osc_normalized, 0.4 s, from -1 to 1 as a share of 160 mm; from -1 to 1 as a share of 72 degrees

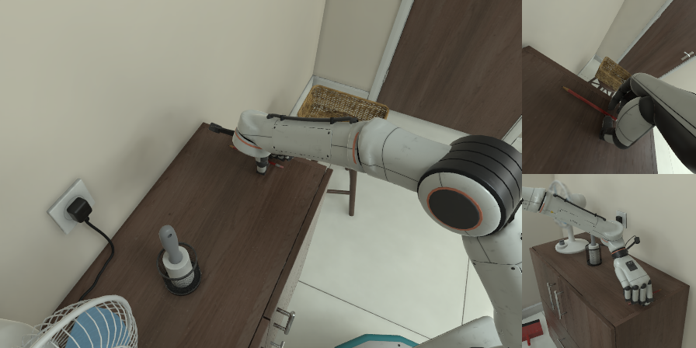R 738 183 -3, 1 0 -100, 67 -74 0, 5, tips 24 47 154, 25 87 156, 9 62 105, -14 57 94, -30 55 85. Camera 149 459 797, 56 -24 -80, -35 -93 3

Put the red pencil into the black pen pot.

[0.000, 0.000, 0.000, 0.000, 0.000, 0.000, 0.99, 0.001, 0.016, 0.000, 0.003, -0.024, 0.001, 0.000, 0.000, 0.000, 0.000, 0.000, 0.000, 0.000, 0.000, 0.000]
